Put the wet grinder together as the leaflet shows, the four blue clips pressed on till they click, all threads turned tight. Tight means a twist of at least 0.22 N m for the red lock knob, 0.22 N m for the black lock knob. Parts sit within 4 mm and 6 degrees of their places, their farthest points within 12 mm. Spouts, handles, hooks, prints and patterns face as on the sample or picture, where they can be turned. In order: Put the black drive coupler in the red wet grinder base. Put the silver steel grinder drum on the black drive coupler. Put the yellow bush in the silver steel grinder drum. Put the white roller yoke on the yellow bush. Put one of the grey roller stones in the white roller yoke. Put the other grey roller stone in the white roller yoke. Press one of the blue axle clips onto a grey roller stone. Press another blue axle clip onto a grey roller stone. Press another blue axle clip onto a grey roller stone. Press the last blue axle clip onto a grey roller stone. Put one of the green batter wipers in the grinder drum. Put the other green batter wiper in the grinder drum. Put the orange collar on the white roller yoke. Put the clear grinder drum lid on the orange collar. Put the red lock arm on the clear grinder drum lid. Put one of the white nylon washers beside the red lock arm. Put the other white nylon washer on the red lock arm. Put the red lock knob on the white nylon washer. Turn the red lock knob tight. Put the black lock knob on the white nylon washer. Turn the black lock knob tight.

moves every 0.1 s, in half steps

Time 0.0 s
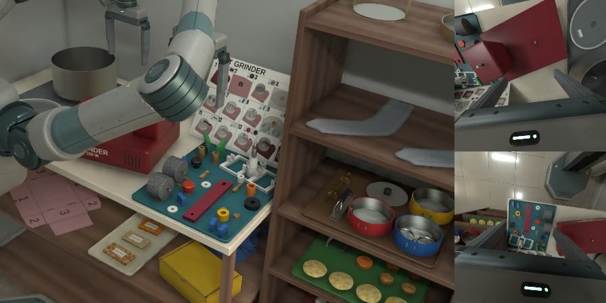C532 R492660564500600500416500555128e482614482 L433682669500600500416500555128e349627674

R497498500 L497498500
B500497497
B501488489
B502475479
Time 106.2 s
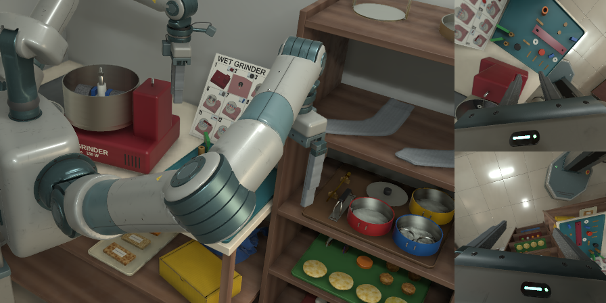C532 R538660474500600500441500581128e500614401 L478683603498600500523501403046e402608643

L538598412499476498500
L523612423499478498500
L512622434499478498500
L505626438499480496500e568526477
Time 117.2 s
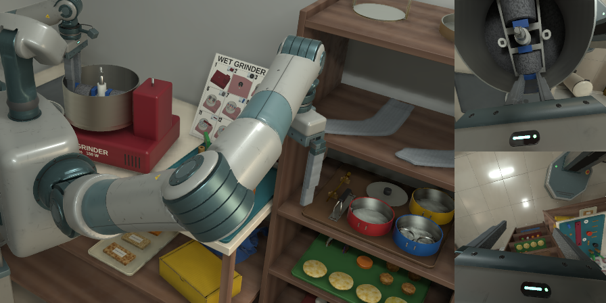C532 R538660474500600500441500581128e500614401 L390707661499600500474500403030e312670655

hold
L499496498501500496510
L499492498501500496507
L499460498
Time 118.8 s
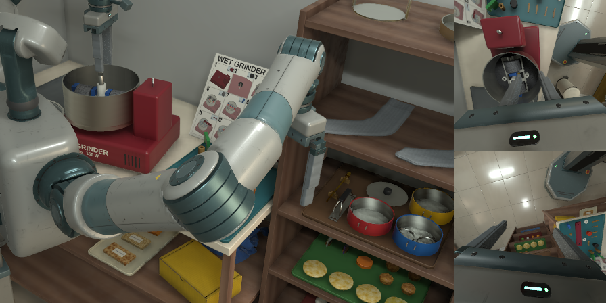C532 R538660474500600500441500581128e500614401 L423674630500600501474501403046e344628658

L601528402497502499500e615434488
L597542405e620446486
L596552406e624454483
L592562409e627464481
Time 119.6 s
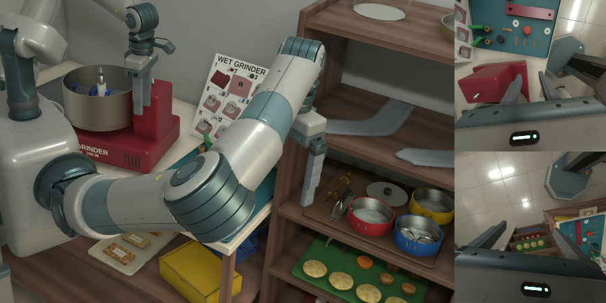C532 R538660474500600500441500581128e500614401 L455692599499600501473500404046e385612651

L588576415e641502460
L588576415e640510453
L588576415e638516448
L589576417e636524442
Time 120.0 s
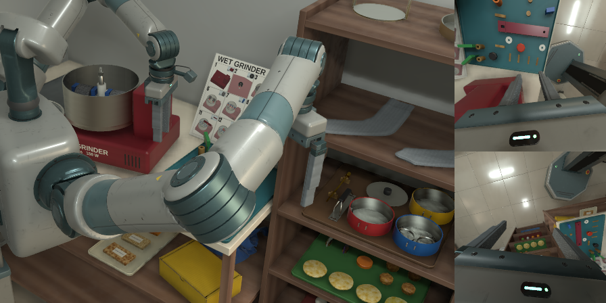C532 R538660474500600500441500581128e500614401 L469705585499600501473500404046e409612643

L589576417499502498500e633530439
L589574417e627536435
L588574415e623542430
L588576415e616548428
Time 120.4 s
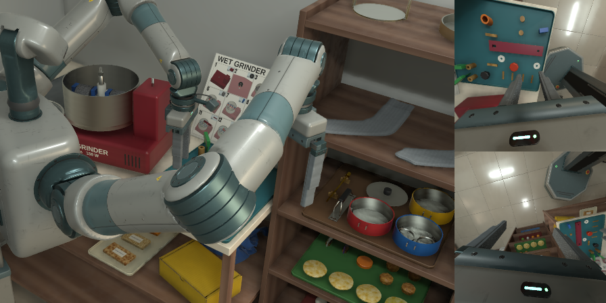C532 R538660474500600500441500581128e500614401 L484717571499600500473500404046e430617632

L588576415e612552423
L589576417
L587574417
L581568424
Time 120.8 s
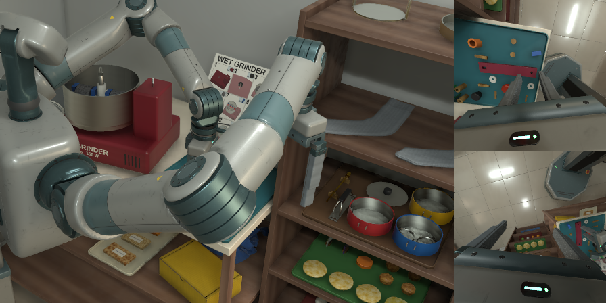C532 R538660474500600500441500581128e500614401 L499729557499600501473500404046e449625618

L572558434
L554544449
L538532465
L521518482
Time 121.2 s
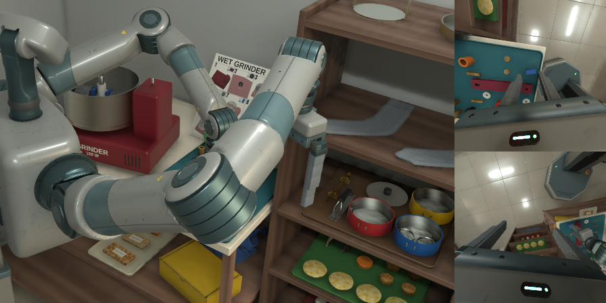C532 R538660474500600500441500581128e500614401 L507736549499600500473500404046e458633609

hold
hold
L498498501
hold
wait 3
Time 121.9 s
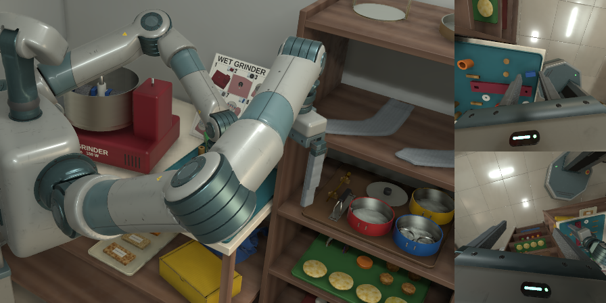C532 R538660474500600500441500581128e500614401 L509738548500600500473500404046e459635608

L497498503
L495498504
hold
L496498501
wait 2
L497506499500502500500
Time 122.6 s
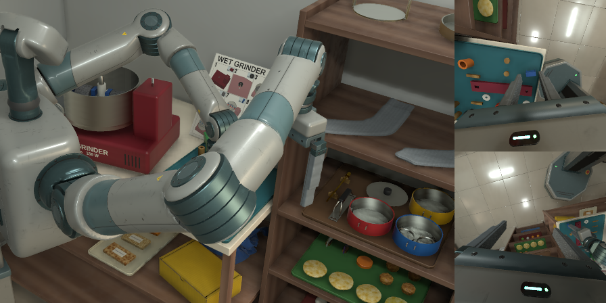C532 R538660474500600500441500581128e500614401 L509738548500600500473500404046e459634608

L497516497
L497528497
L497536499
L498542501
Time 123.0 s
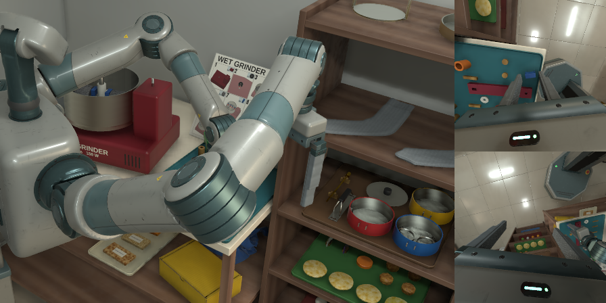C532 R538660474500600500441500581128e500614401 L509741548500600500472500404046e460637607

L498542501
L497534499
L497524499
L497514499
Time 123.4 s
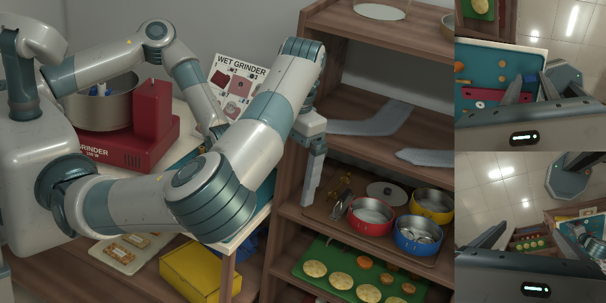C532 R538660474500600500441500581128e500614401 L509748548500600500472500404046e462641607

hold
hold
L496498501499500498470
hold
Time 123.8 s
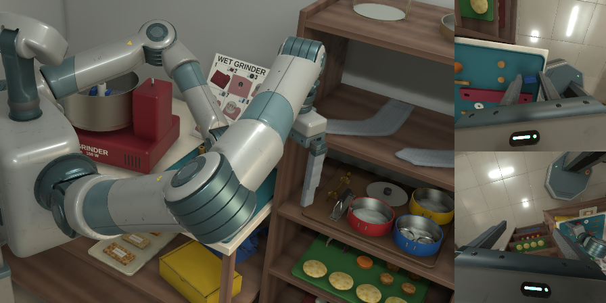C532 R538660474500600500441500581128e500614401 L509749548500600500472500404035e462641607

hold
hold
L498496501
L498486501
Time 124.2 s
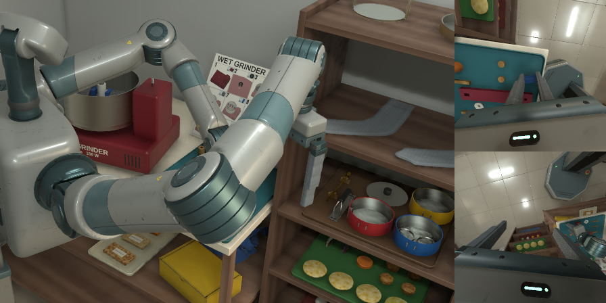C532 R538660474500600500441500581128e500614401 L509749548500600500472500404030e462641607

L498470501e496482495
L497436499
L497410499
L497420499
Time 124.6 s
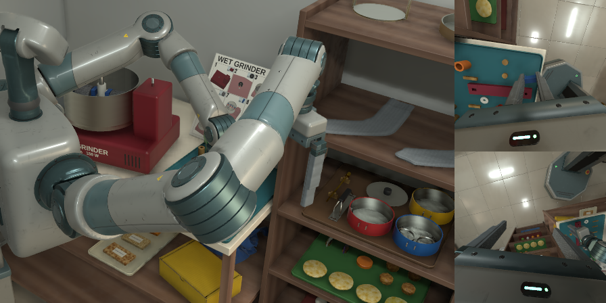C532 R538660474500600500441500581128e500614401 L509739548501600500472500404030e460636607

hold
L496484501
hold
hold
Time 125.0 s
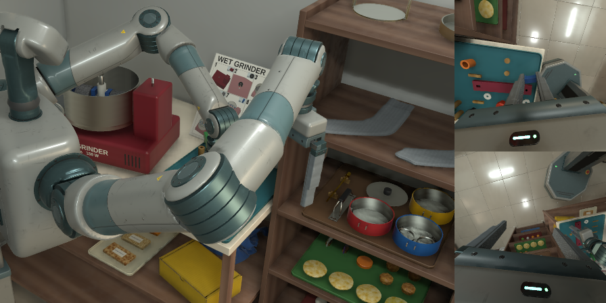C532 R538660474500600500441500581128e500614401 L509735548500600500472500404030e459633608

hold
L471470525
L447444553
L427420575500500500500
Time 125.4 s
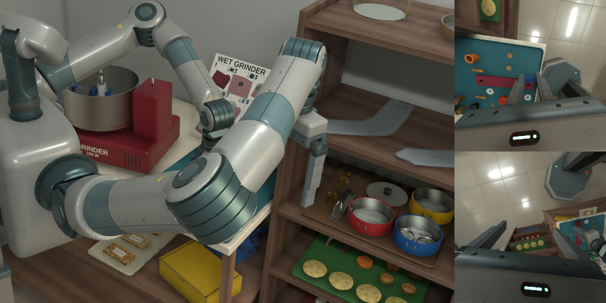C532 R538660474500600500441500581128e500614401 L506732551501600500472500404030e455630611

L419416582
L417416581e410444573
L417416581e404446571
L419414581
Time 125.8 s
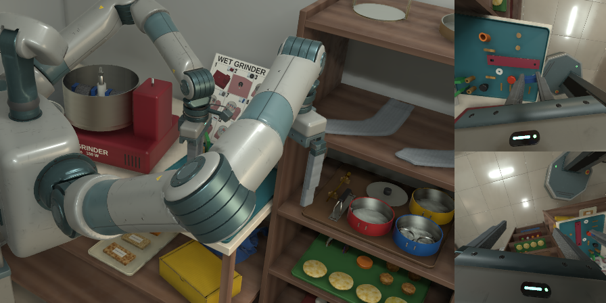C532 R538660474500600500441500581128e500614401 L491716566501600500472500404030e440620625

L419414581501498502500
L417414581
L417416581
L419414581e386474556
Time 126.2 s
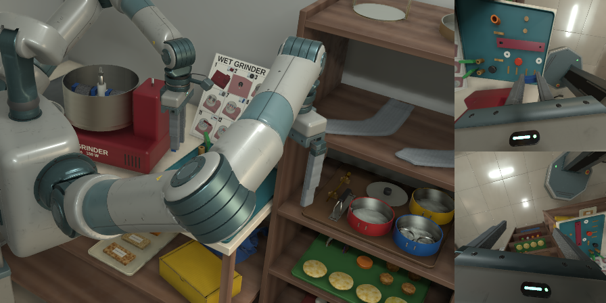C532 R538660474500600500441500581128e500614401 L478702579501600500473500404030e421613636

L419416582e382478551
L419416582e381482547
L417416583e382490543
L416418584501498502500e381496541
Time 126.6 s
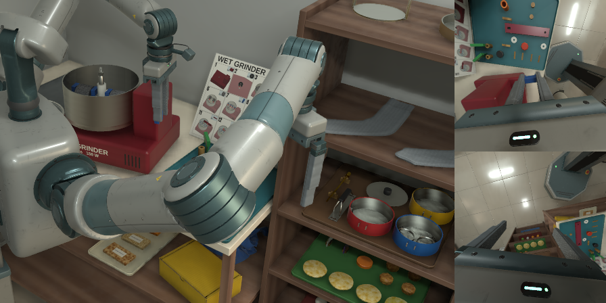C532 R538660474500600500441500581128e500614401 L465689593501600500473500404030e401610645

L417422588e382504539
L416430592e383514536
L416440597e385522535
L414456604e388536537
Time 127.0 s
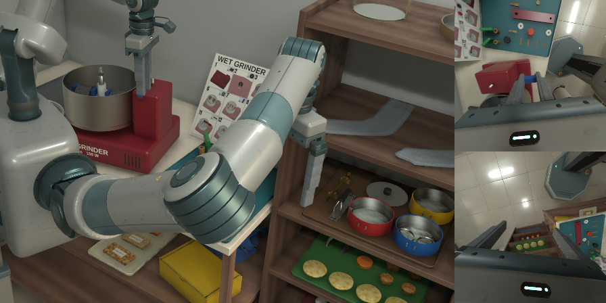C532 R538660474500600500441500581128e500615401 L452677608501600500473500404030e380611651

L416474609e392546537
L425500616e403558537
L439524620e417566534
L456548620501498502500e436572534
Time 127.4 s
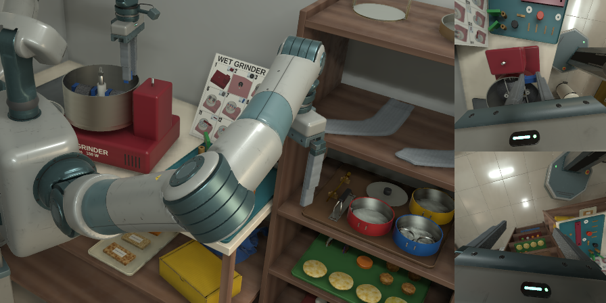C532 R538660474500600500441500581128e500614401 L440678627501600499473500404030e363620658

L472564617e454572532
L485568605e467564527
L490566591e478552521
L495552568
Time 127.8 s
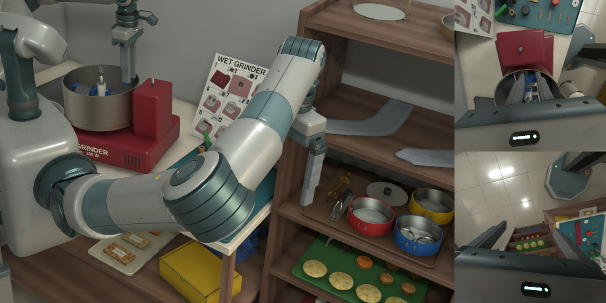C532 R538660474500600500441500581128e500614401 L437689644500600499474499403030e356631662

L496536546
L498518524
L500508511
hold
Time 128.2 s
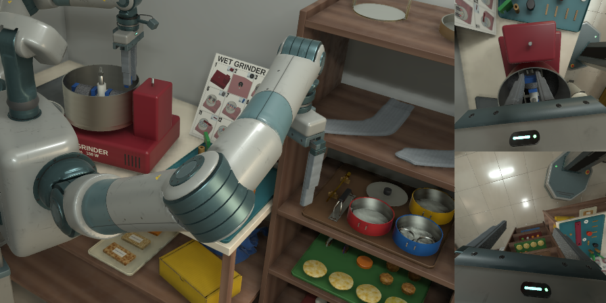C532 R538660474500600500441500581128e500614401 L437692649500600500474500403030e354635664

hold
L497498499
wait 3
L499498496
hold
hold
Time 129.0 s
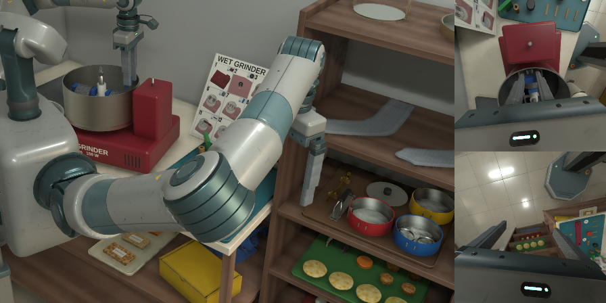C532 R538660474500600500441500581128e500614401 L437692649500600500474500403030e354635664

hold
L498518501500498500500
L499538503
L499558503
L499564503
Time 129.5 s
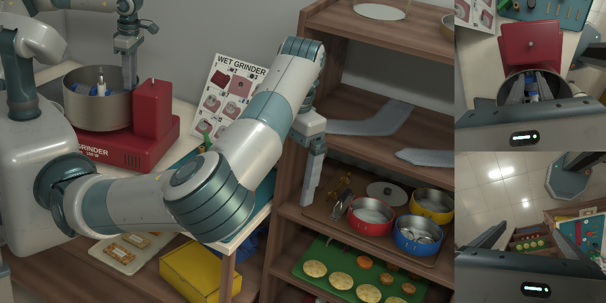C532 R538660474500600500441500581128e500614401 L438697649500600500475500403030e354637664

L498556501
L497544499
L497532499
L499528498
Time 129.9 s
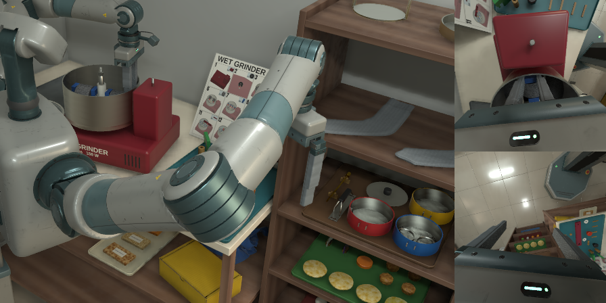C532 R538660474500600500441500581128e500614401 L437705649500600500475500403030e354641666

L499528498e503504501
L500528500
L497534499
L498538501
